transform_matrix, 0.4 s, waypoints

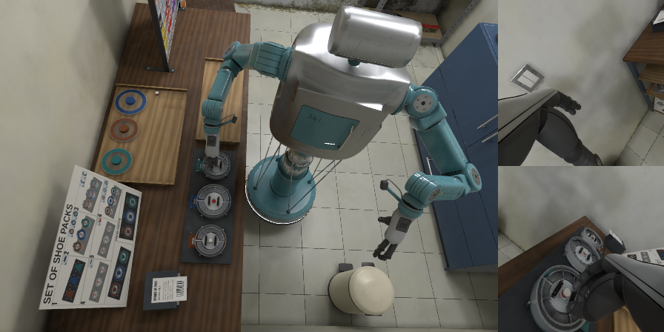R 257 -367 67, 2 1 -100, 98 21 2, 19, tips 15 31 124, 24 65 125, 6 64 125. L 446 251 270, 0 0 -100, -100 0 0, 96, tips 15 12 123, 21 -106 124, 4 -106 125. Base. Camera 766 -179 1176, -43 -3 -90, -27 96 9
right matrix: -0.205 0.979 0.016 0.257 0.979 0.205 0.010 -0.367 0.006 0.018 -1.000 0.067; gripper: 0.019; thumb: 0.015 0.031 0.124; index: 0.024 0.065 0.125; middle: 0.006 0.064 0.125
left matrix: 0.000 -1.000 0.000 0.446 -1.000 0.000 0.000 0.251 0.000 0.000 -1.000 0.270; gripper: 0.096; thumb: 0.015 0.012 0.123; index: 0.021 -0.106 0.124; middle: 0.004 -0.106 0.125
base: 0.000 0.000 0.000

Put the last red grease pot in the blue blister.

right matrix: 0.287 0.958 0.018 0.182 0.958 -0.287 -0.002 -0.473 0.003 0.018 -1.000 0.087; gripper: 0.018; thumb: 0.015 0.030 0.124; index: 0.024 0.064 0.125
left matrix: 0.000 -1.000 0.000 0.445 -1.000 0.000 0.000 0.251 0.000 0.000 -1.000 0.270
